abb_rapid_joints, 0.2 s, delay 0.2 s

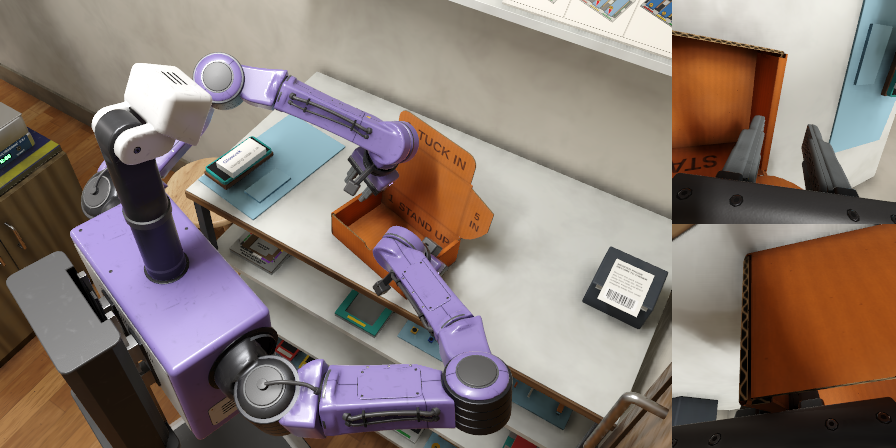R joints 105 47 67 120 -105 -76 104, 543 -140 31, 61 2 -79, -4 100 0, 13. L joints 121 7 59 79 -25 -118 101, 516 81 113, -1 42 -91, -3 91 42, 40. Torso joints 664. Base. Camera -122 -623 1131, 40 49 -77, 77 -63 0
T_ROB_R: MoveAbsJ [104.9,47.2,66.8,120.5,-104.8,-76.3,104.3], vmax, fine, tool0;
T_ROB_R: g_MoveTo 13.1;
T_ROB_L: MoveAbsJ [121.5,7.1,59.1,79.1,-25.5,-117.5,100.5], vmax, fine, tool0;
T_ROB_L: g_MoveTo 39.8;
Set_torso [664.5];
Set_base [0.0,0.0,0.0];

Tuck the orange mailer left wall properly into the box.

T_ROB_R: MoveAbsJ [104.7,47.2,66.6,120.6,-105.6,-76.3,104.8], vmax, fine, tool0;
T_ROB_R: g_MoveTo 7.8;
T_ROB_L: MoveAbsJ [118.0,5.9,57.9,77.5,-29.2,-114.2,99.0], vmax, fine, tool0;
